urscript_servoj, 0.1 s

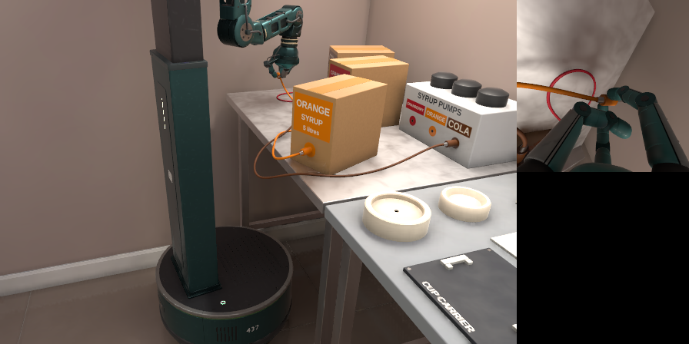R joints -22 -9 111 0 -107 -54, 312 176 909, 9 60 -80, 22 77 60, 25, tips 0 29 106, 14 8 151, -14 8 150. Torso joints 821. Base. Camera -418 -1195 1290, 38 81 -45, 91 -42 0
servoj([-0.3889, -0.1573, 1.9444, -0.0082, -1.8666, -0.9485])
rq_move(213)
set_thumb([0.000, 0.029, 0.106])
set_index([0.014, 0.008, 0.151])
set_middle([-0.014, 0.008, 0.150])
set_torso([0.821])
set_base([0.000, 0.000, 0.0000])

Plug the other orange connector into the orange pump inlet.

servoj([-0.1404, -0.2195, 2.0527, 0.0782, -1.8831, -1.0276])
rq_move(238)
set_thumb([0.000, 0.030, 0.106])
set_index([-0.005, -0.003, 0.138])
set_middle([0.006, -0.003, 0.138])
set_base([0.000, 0.000, -0.0003])
